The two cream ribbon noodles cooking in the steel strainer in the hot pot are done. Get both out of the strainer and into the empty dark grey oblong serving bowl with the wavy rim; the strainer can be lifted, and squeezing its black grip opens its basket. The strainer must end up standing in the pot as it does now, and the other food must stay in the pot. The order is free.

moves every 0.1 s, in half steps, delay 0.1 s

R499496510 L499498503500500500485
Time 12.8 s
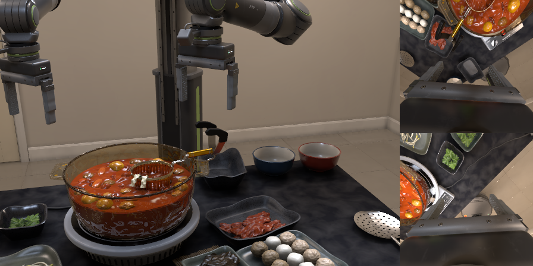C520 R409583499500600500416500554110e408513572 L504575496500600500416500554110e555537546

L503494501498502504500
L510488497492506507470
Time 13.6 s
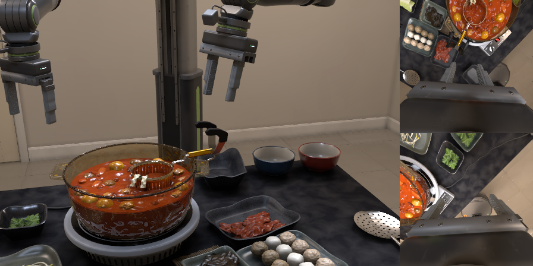C520 R409583500500600500416500554110e408513572 L511570491477596484427494568049e575516551

L511492487478518526500
L510498490478518526500
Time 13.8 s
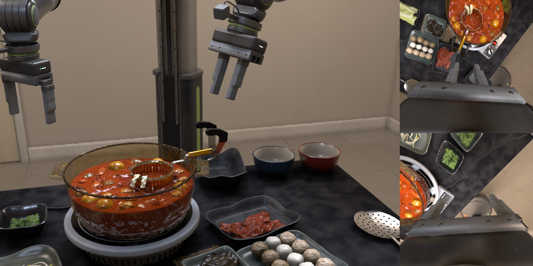C520 R409583500500600500416500554110e408513572 L512569489466592478432492573034e580506553

L508502491478518526500
L504504491478518526500
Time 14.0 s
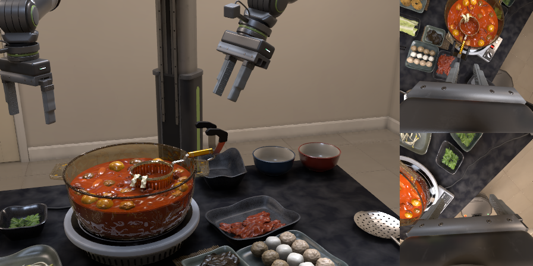C520 R409583500500600500416500554110e407513572 L513569488456586474439492578034e583500555

L500510493477518525500
L500514496477518525500
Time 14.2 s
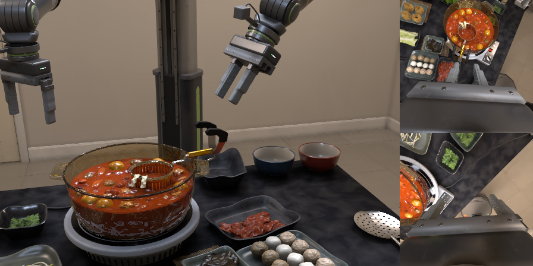C520 R409583500500600500416500554110e407513572 L514570487446579471445493583034e584499557

L498520497477518525500
L494524497477518525500
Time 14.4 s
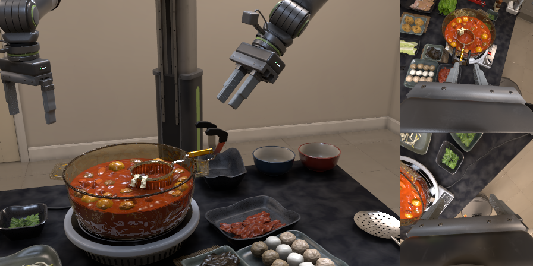C520 R409583500500600500416500554110e407513572 L514572486437571468451495587034e584503560

L491522501482516522500
L492516502487512514500
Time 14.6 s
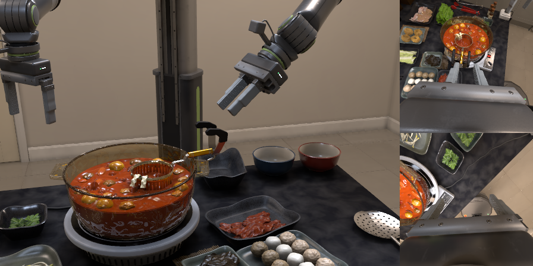C520 R409583500500600500416500554110e408513572 L514575485429562467457498590034e583511564

L495508503492506509500
hold
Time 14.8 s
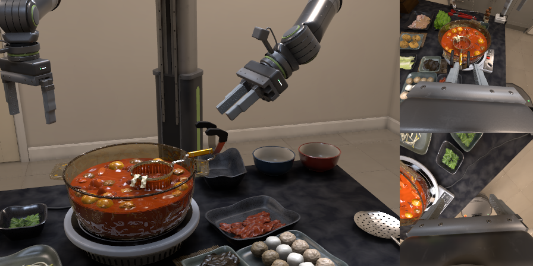C520 R409583500500600500416500554110e408513572 L513577485425557468460500592034e581516565

hold
hold
